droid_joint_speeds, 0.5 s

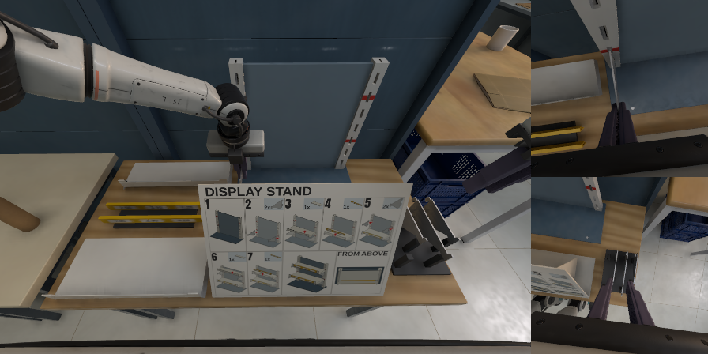R joints 115 87 -99 120 -87 95 -147, 380 -404 279, 17 0 -98, 1 -100 1, 28. L joints 104 11 -127 81 -80 55 66, 547 67 115, 18 0 -98, 1 -100 0, 3. Torso joints 388. Base. Head 0 51. Camera 146 0 592, 63 0 -78, 0 -100 0

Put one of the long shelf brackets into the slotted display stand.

[0.00, 0.00, 0.00, 0.00, 0.00, 0.00, 0.00, 0.78, 0.00, 0.00, 0.00, 0.00, 0.00, 0.00, 0.00, 0.75, 0.000, 0.000, 0.000, 0.000, 0.00, 0.00]
